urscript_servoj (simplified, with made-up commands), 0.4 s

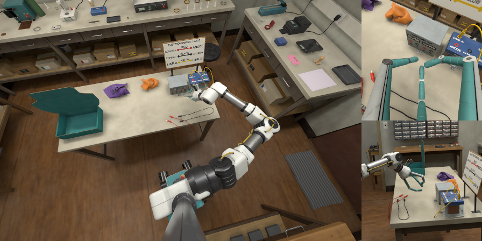R joints 48 74 -42 111 -116 55 -45, 634 -313 945, 69 16 -71, -5 -96 -27, 20, tips 0 -18 199, 12 7 167, -16 9 200. Torso joints 318. Base. Camera 83 -33 1820, 37 -15 -92, -38 -93 0
servoj([0.8304, 1.2873, -0.7281, 1.9331, -2.0199, 0.9565, -0.7940])
rq_move(226)
set_thumb([0.000, -0.018, 0.199])
set_index([0.012, 0.007, 0.167])
set_middle([-0.016, 0.009, 0.200])
set_torso([0.318])
set_base([0.000, 0.000, 0.0000])

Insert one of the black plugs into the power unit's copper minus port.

servoj([0.8985, 1.1748, -0.7166, 1.8968, -1.8018, 1.2836, -0.3674])
set_thumb([0.000, -0.018, 0.200])
set_middle([-0.015, 0.010, 0.200])
